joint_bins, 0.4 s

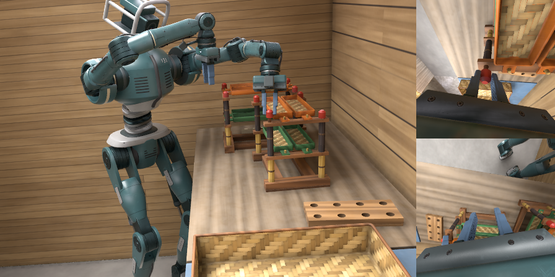R joints 116 4 -87 72 -67 102 -2, 441 40 1183, 0 -1 -100, -95 30 0, 37. L joints 104 13 -105 40 118 -73 153, 677 106 1089, 24 -31 -92, 78 62 0, 23. Torso joints 410. Base. Camera 1664 -929 1478, -75 58 -31, 63 77 -8

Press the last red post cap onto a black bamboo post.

128 128 128 128 128 128 128 87 123 130 128 134 125 134 130 0 128 128 128 128
